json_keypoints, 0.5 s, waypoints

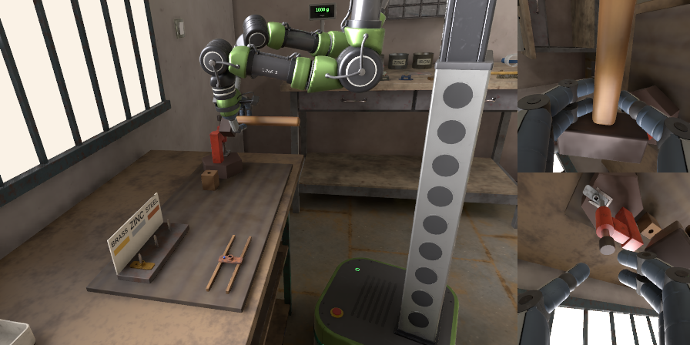R 545 182 1042, 23 39 -89, -83 55 3, 29, tips 0 -24 145, 12 23 146, -12 23 146. L 429 238 1006, 13 -77 -63, -13 62 -78, 19, tips 0 21 144, 12 -15 146, -12 -15 146. Base. Camera -143 1094 1300, 48 -77 -42, -86 -51 -6
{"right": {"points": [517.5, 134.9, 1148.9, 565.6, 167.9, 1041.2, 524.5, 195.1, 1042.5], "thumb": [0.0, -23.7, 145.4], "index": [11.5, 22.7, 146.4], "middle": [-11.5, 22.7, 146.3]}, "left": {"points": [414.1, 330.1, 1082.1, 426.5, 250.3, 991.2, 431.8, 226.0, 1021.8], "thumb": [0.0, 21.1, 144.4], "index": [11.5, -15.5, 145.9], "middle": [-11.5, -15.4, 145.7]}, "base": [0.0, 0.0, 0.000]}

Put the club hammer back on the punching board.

{"right": {"points": [515.4, 158.7, 1136.6, 566.1, 183.5, 1027.9, 527.1, 213.9, 1027.9], "index": [11.5, 22.8, 146.3], "middle": [-11.5, 22.8, 146.3]}, "left": {"points": [398.6, 333.5, 1058.0, 384.7, 266.8, 958.5, 381.5, 248.1, 974.5], "thumb": [0.0, -10.6, 128.5], "index": [11.5, 8.1, 135.4], "middle": [-11.5, 7.1, 135.2]}, "base": [0.1, -0.2, 0.000]}
